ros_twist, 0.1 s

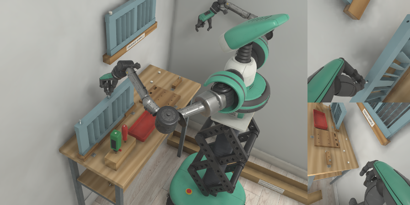R 401 -479 317, 0 0 -100, 70 71 0, 41, tips 16 9 116, 15 85 118, 6 43 74, -9 40 66, -21 39 59. L 558 362 288, -1 27 -96, -97 24 8, 0, tips 15 -42 125, 23 -47 125, 6 -50 125, -9 -41 62, -21 -40 56. Base. Camera -174 1272 1291, 34 -65 -68, -86 -50 6

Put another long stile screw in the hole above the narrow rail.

right_twist: {linear: {x: 0.000, y: 0.000, z: 0.000}, angular: {x: 0.00, y: 0.00, z: 0.00}}
right_gripper: {position: 0.040}
right_thumb: {thumb_x: 0.000, thumb_y: 0.000, thumb_z: 0.000}
right_index: {index_x: 0.000, index_y: 0.000, index_z: 0.000}
right_middle: {middle_x: 0.000, middle_y: 0.000, middle_z: 0.000}
right_ring: {ring_x: 0.000, ring_y: 0.000, ring_z: 0.000}
right_little: {little_x: 0.000, little_y: 0.000, little_z: 0.000}
left_twist: {linear: {x: 0.005, y: 0.002, z: -0.010}, angular: {x: 0.03, y: -0.02, z: 0.00}}
left_gripper: {position: 0.000}
left_thumb: {thumb_x: 0.000, thumb_y: 0.000, thumb_z: 0.000}
left_index: {index_x: 0.000, index_y: 0.000, index_z: 0.000}
left_middle: {middle_x: 0.000, middle_y: 0.000, middle_z: 0.000}
left_ring: {ring_x: 0.000, ring_y: 0.000, ring_z: 0.000}
left_little: {little_x: 0.000, little_y: 0.000, little_z: 0.000}
cmd_vel: {linear: {x: 0.000, y: 0.000}, angular: {z: 0.00}}
